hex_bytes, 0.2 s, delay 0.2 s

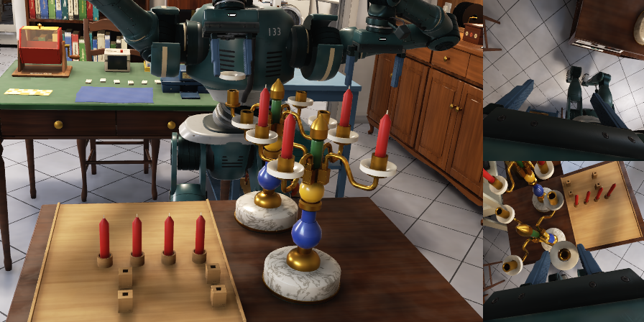R -3 238 1121, 11 89 -44, -98 3 -18, 52. L 339 290 1342, 0 100 0, -98 0 -18, 110. Base. Camera 543, 2 36 93, 100 -7 0

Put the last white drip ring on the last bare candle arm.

7D77F28338008008009E8800800800800800800000800800800
